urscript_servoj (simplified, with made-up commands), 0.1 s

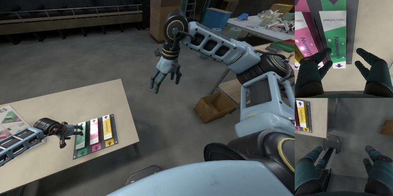R joints 94 57 -73 114 -79 108 -41, 416 -218 1259, 0 0 -100, 18 -98 0, 101, tips 18 -58 131, 19 59 131, -19 59 131, -19 -58 131. L joints 63 60 -95 89 -113 52 126, 504 338 922, 22 0 -98, 3 100 1, 58, tips 19 37 131, 19 -37 132, -19 -37 131, -19 37 131. Torso joints 871. Base. Head -20 50. Camera 126 -26 1566, 60 -22 -77, -34 -94 0
right: servoj([1.6464, 0.9910, -1.2679, 1.9873, -1.3780, 1.8865, -0.7193])
right: rq_move(24)
right: set_thumb([0.018, -0.058, 0.131])
right: set_index([0.019, 0.059, 0.131])
right: set_middle([-0.019, 0.059, 0.131])
right: set_ring([-0.019, -0.058, 0.131])
left: servoj([1.1051, 1.0431, -1.6502, 1.5459, -1.9749, 0.9069, 2.1977])
left: rq_move(122)
left: set_thumb([0.019, 0.037, 0.131])
left: set_index([0.019, -0.037, 0.132])
left: set_middle([-0.019, -0.037, 0.131])
left: set_ring([-0.019, 0.037, 0.131])
set_torso([0.871])
set_base([0.000, 0.000, 0.0000])
set_head([-0.3506, 0.8784])

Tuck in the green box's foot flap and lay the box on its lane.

right: rq_move(23)
right: set_thumb([0.018, -0.059, 0.132])
right: set_middle([-0.019, 0.060, 0.131])
right: set_ring([-0.019, -0.059, 0.131])
left: servoj([1.1545, 1.2028, -1.6088, 1.6174, -1.8743, 0.9584, 2.0546])
left: rq_move(123)
left: set_thumb([0.019, 0.038, 0.131])
left: set_index([0.019, -0.038, 0.132])
left: set_middle([-0.019, -0.038, 0.131])
left: set_ring([-0.019, 0.038, 0.131])
set_base([0.000, 0.000, 0.0001])
set_head([-0.3488, 0.8767])
